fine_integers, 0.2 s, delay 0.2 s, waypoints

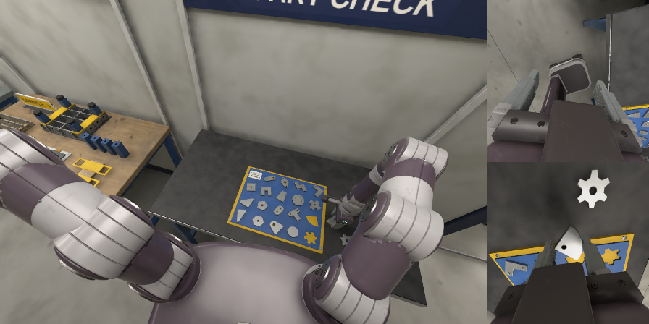R 361 -348 67, 0 -1 -100, -99 16 -1, 47. L 168 461 195, 0 0 -100, 84 -54 0, 94. Base. Camera 15 10 887, 59 8 -80, 13 -99 0
36149,-34783,6666,20356,-23874,190,4714,16842,46057,19500,-27541,-15014,8,9400,0,0,0

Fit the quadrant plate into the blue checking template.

36953,-28075,6158,13576,-28368,74,3838,16807,46018,19524,-27554,-15021,10,9400,19,47,-7
